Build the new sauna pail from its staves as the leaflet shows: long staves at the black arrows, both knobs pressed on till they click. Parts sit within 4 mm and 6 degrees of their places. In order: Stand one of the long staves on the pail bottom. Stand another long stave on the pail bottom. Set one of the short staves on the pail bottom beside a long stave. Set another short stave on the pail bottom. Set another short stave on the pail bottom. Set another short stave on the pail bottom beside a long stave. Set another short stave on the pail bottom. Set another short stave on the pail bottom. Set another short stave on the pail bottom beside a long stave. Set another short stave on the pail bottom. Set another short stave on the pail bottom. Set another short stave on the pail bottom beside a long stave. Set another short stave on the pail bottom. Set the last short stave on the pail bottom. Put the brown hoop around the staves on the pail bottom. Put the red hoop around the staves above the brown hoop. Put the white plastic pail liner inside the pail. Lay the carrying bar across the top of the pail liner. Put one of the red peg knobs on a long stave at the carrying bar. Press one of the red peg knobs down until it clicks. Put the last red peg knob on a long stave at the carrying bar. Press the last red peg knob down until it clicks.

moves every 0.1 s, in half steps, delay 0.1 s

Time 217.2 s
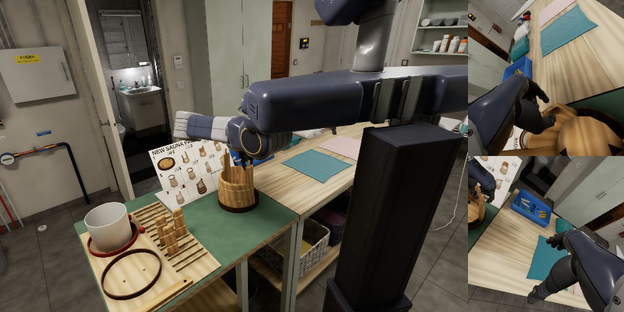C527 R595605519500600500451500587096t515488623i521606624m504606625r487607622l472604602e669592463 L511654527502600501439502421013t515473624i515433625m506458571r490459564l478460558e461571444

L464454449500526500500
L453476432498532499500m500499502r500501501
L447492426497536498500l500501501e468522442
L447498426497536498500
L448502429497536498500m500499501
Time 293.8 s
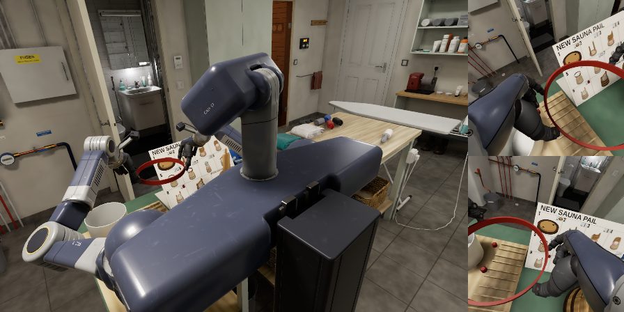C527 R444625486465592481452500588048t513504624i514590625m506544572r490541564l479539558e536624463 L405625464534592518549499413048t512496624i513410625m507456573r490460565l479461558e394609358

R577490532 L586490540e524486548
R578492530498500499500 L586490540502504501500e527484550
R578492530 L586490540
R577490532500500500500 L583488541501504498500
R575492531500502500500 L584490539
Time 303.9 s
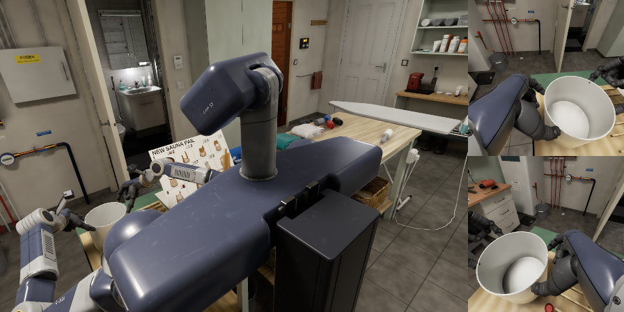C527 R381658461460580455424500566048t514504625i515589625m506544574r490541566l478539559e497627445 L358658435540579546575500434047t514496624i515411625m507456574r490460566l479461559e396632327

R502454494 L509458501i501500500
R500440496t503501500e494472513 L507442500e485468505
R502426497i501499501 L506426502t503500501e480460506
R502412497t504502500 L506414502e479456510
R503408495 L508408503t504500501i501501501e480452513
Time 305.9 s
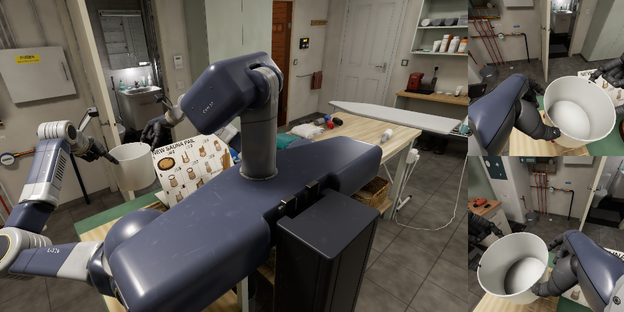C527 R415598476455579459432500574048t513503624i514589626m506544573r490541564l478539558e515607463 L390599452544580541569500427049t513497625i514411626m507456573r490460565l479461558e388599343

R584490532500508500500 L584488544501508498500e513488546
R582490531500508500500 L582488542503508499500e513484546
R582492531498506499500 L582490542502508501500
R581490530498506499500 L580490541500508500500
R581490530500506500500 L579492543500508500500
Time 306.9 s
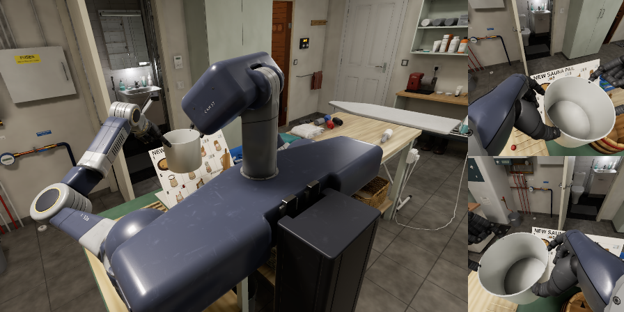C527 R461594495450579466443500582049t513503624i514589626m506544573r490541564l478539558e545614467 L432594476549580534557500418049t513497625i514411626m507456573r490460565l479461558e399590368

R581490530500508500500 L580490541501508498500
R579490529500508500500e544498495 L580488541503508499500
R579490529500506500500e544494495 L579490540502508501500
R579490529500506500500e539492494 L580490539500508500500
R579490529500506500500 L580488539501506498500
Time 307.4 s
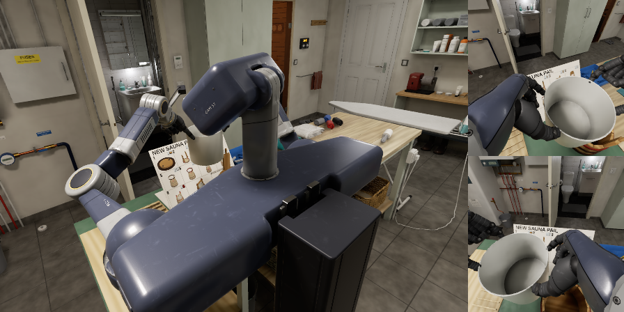C527 R481592504447579469449500586049t513503624i514590626m506544573r490541564l478539558e557614465 L451593487551580531552500414049t513497625i514411626m507456573r490460565l479461558e411586382

R579490529500506500500 L579488540503506499500
R579490529500508500500 L579490540503508499500
R577490528501508498500 L580490539502508501500
R577490528501506498500 L580492539502508501500
R571496526500506500500 L575496535501506498500
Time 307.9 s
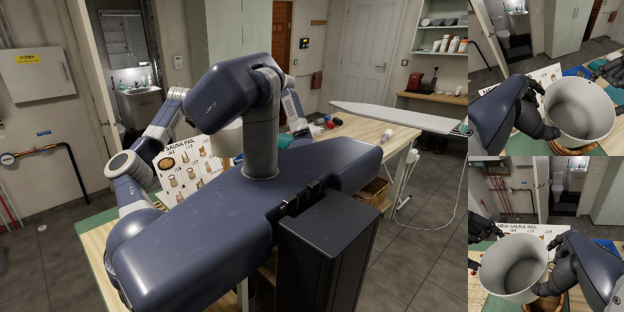C527 R505590514446579473455500590049t513503624i514590626m506544573r490541564l478539558e567612463 L474590499553580527545500411049t513497625i514411626m507456573r490460565l479461558e429583394

R549512517e523502491 L552512523501504498500e556494519
R523526505500502500500 L527524510
R504520498 L510518499
L502506497
hold
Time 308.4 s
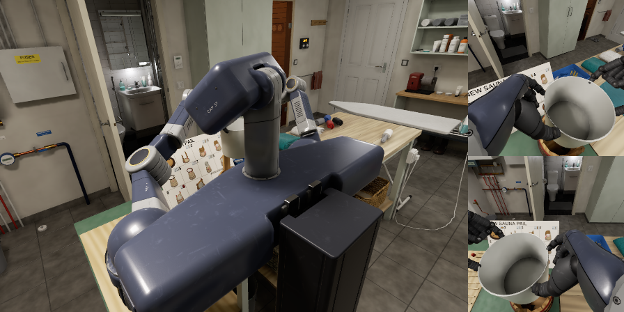C527 R515594519445579474458500591049t513503624i514590626m506544573r490541564l478539558e572613461 L483594504554580525543499410049t513497625i514411626m507456573r490460565l479461558e440582398

hold
R498504496 L505502496
R493512496499500502500 L500508496499502502500
R492524495 L498520496
R494532494 L500532496500500500500
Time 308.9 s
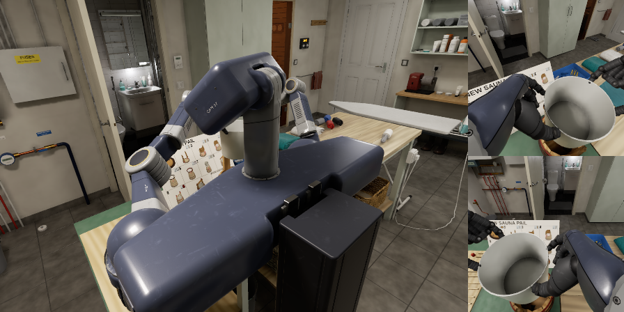C527 R514596519444579474458500591049t513503624i514590626m506544573r490541564l478539558e572614460 L483596504554581524542499409049t513498625i514411626m507456573r490460565l479461558e440583398

R496534495 L503536495
R496534495 L503532495
R499528494 L503526495
R499524494 L505524496
R497532493 L505532496
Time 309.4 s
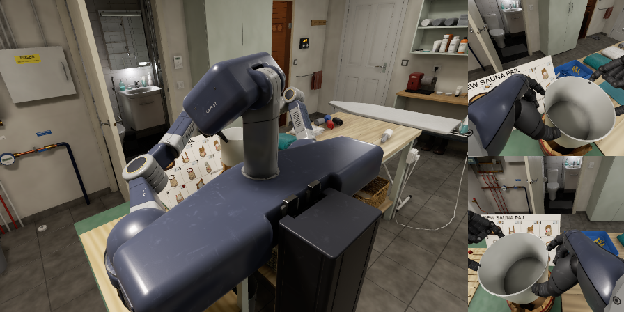C527 R514605519444579474458500591049t513503624i514590626m506544573r490541564l478539558e571621458 L483605504554581525543499410049t513498625i514411626m507456573r490460565l479461558e438588398

R496542495 L503542495
R496552495 L502552497e492524497
R496556495 L502556497
R496552495e502530482 L503550495
R497544493 L503542495
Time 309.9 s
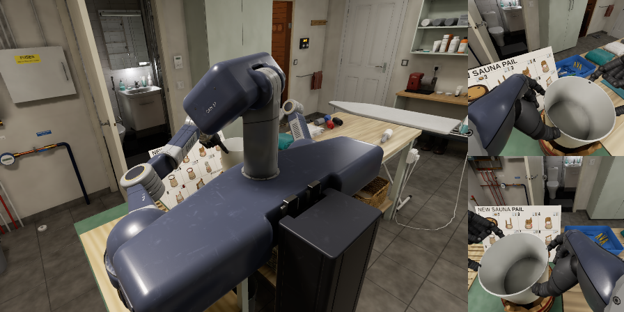C527 R514618519444579474458500591049t513503624i514590626m506544573r490541564l478539558e571630454 L483618505554581524543499410049t513498625i514411626m507456573r490460565l479461558e435595397

R499532494 L505530496
R497522493 L505522496
R496522495 L503522495
R496528495 L503528495
R496534495 L502534497
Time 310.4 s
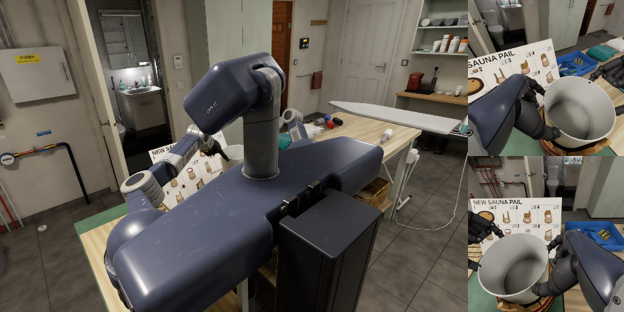C527 R514627519444579474458500591049t513503624i514590626m506544573r490541564l478539558e571635450 L483627504554581524543499410049t513498625i514411626m507456573r490460565l479461558e434600396

R496538495 L502538497
R497542493 L503540495
R497542493 L503540495
R496542495 L502542497e504516498
R498542496 L504542498
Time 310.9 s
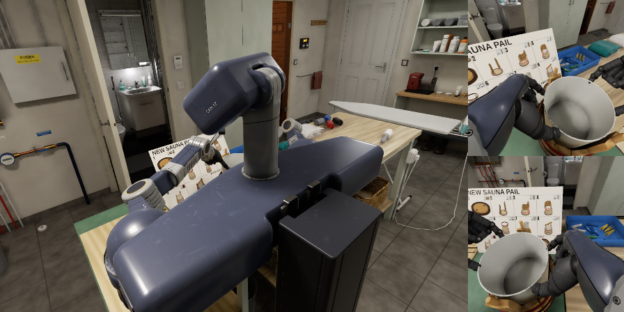C527 R514639518444579474458500591049t513503624i514590626m506544573r490541564l478539558e570642446 L483638504554581524543499409049t513498625i514411626m507456573r490460565l479461558e433606396

R498542496 L504542498
R497542493 L503542495
R497540493 L503538495
R496536495 L503532495
R498522496 L504520498
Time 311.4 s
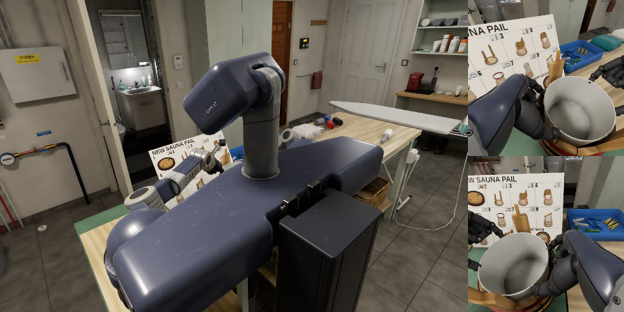C527 R514649518444579474458500591049t513503624i514590626m506544573r490541564l478539558e568647442 L483649504554581524543499410049t513498625i514411626m507456573r490460565l479461558e434611395

hold
L503498495
L503496495
hold
R494500494499498502500 L502498497
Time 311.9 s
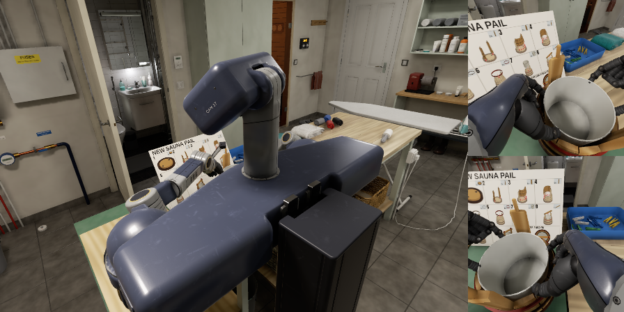C527 R514652519444579474458500591049t513503624i514590626m506544573r490541564l478539558e568648441 L483652504554581525543499410049t513498625i514411626m507456573r490460565l479461558e435613395

R494502494 L500500496499500502500
R497504493499500502500e504500498 L503502495
R497504493 L503500495
L503500495
hold
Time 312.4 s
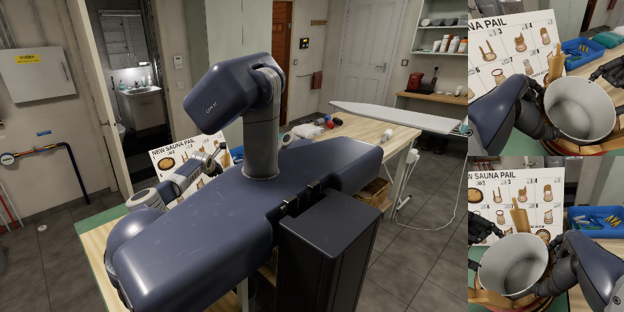C527 R514653518443578474458500591049t513503624i514590626m506544573r490541564l478539558e568648440 L483653504553581524543499410049t513498625i514411626m507456573r490460565l479461558e435613395

hold
hold
R504498500 L494496494i501501500
R514494504t502499500i501502500m500500501r500500501 L485492490t502501500i501498500
R522486507t501496500i500505500l501500501 L474484486t501503500i501495500m500500501r500500501l500500501
R528478508t500504500i500497500m500500502r500500502 L465478480t500498500i500502500
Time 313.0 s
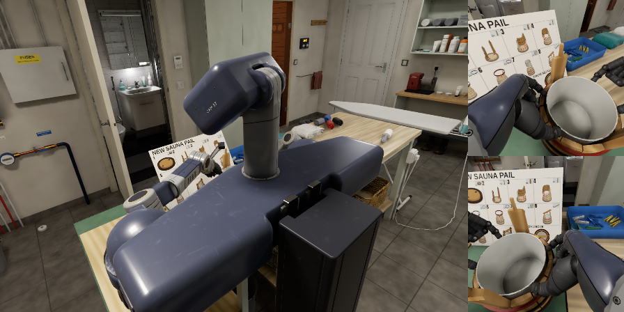C527 R516652519443578473458501591049t515503624i515590626m506544573r490541565l478539558e569647441 L481652503553581524543499410050t515498625i515410626m507456573r490460565l479461558e433613394

R522460507t500513500i500489500m500500501 L456470472502502501500t500490500i500510500e455488481
R514440504t500512500i500490500 L449466461501504503500t500490500i500510500
R507418500t500510500i500490500 L443464440497506505500t500491500i500509500
R500400496t500501500i500500499m500500499r500500499 L442462423495510508500t500493500i500504500
R497392493t500501500i500498500m500499500r499500500e513444536 L445462411494516513500t500498500i500504500e432486447
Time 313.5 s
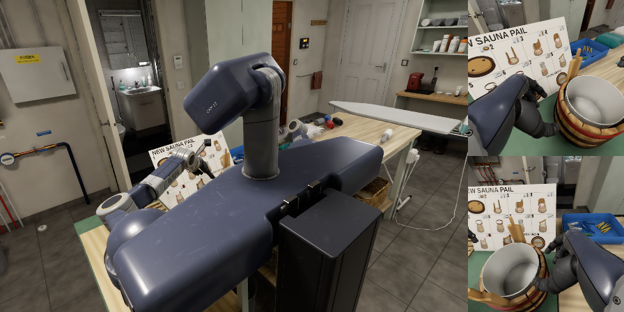C527 R521637521443578473458501591033t515514624i515580626m506544574r490541566l479539559e571640446 L467644492551583522540500408036t515488625i515420626m507456574r490460566l479461559e419611387

R496396491t500499500i500498500m500499500r500500499e512442534 L450466407496518514500t500498500e437482443
R484414469503498495500m500500499r500500499l500500499e507458523 L454468405495518516500t500502499e442484442
R467436444505496492500t500501500i500499500m500501500r500499500l499500500 L456468406493516515500t500499499i500502499e449486439
R457476426506496487500t500502500i500499500m500501499r500500499l500500499 L454468405493516515500t500498500i500500499e452482437
R449514416507496485500m500500501r500500501l500500501 L454468405495518516500t500497500e456480434
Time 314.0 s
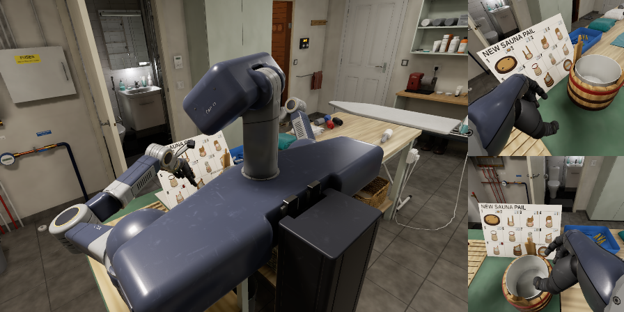C527 R517615515447581474457500590032t515514624i515578626m506543573r490540565l479539559e574629453 L454636469543590512527500404032t515487624i515423626m507456574r490460566l479461559e401607370

R447532412507496485500t500501500i500497500m500499500r500501500l501500500 L453468406498518515500i500499500e462482433
R449536413507494485500t500501500i500499500m500500501r500500501l500500501 L455468407498518515500
R449536413507494485500 L456468406496518514500
R449536413509496486500i500501500 L454470405496518514500
R449536413509496486500 L454470405498518515500e479486421
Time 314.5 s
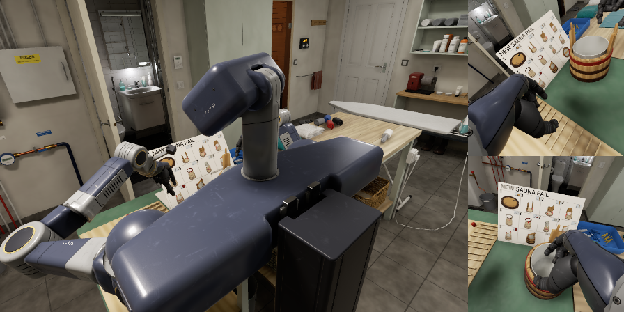C527 R501624490461590479453500588029t515516624i515577626m506544574r490540566l478539560e572639448 L439627441529596503510500400029t515484624i515423625m507456574r490460566l479461559e390603350

R449536413507494485500 L454468405499516516500e485482422
R449536413507494485500 L454468405499516516500e491488421
R449538413507494485500 L456470406499518516500
R449538413509494486500e469508509 L456468406499518516500
R449538413509496486500e463502517 L454470405500518514500
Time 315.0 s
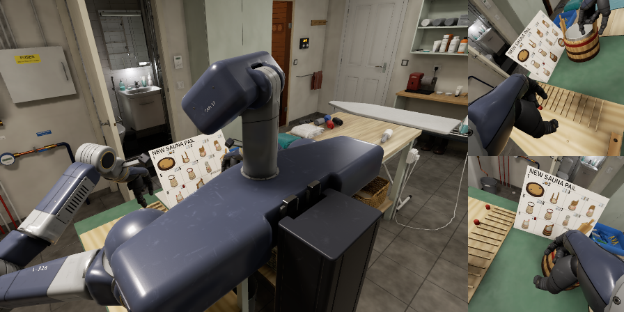C527 R487635466475596485449500586030t515516624i515577626m506544574r490540566l478539560e565645445 L426618415514599500494501400029t515484624i515423625m507456574r490460566l479461559e386601327

R450536414509496486500e450498518 L455470407500516514500
R450536414509494486500e443488523 L457476411500516514500
R450538411509494486500e439468540 L468492428500514512500
R451538412510496485500e430442555 L477504450500510507500
R451538417509496486500e410428552 L487506475
